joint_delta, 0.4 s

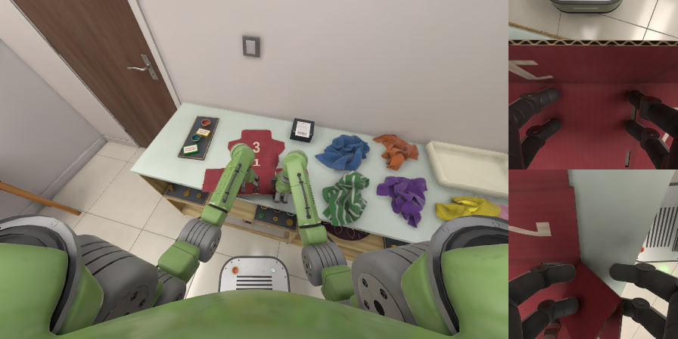R joints -9 -21 52 76 57 -133 -119, 433 -107 37, 0 14 -99, -100 2 0, 30, tips 18 -23 131, 18 23 130, -18 23 130, -18 -23 131. L joints -21 -6 48 59 44 -125 -27, 481 43 17, 1 0 -100, 2 100 0, 70, tips 18 43 145, 18 -43 146, -18 -43 146, -18 44 146. Torso joints 730. Base. Head 0 57. Camera 99 0 763, 54 0 -84, 0 -100 0

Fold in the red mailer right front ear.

R462496502499493514529488t500505500i500492500m500492500r500498500 L500504487496493513492501i500499501m500500499r500495501 B500500500 E500500
